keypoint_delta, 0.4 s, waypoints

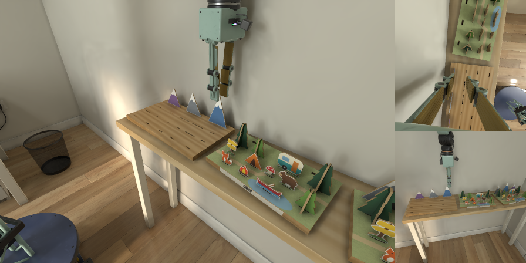R 76 250 641, 2 100 -1, -71 0 -70, 38. Camera 1184, 0 54 84, 100 0 0

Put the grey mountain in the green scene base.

R412504608496499504498499502
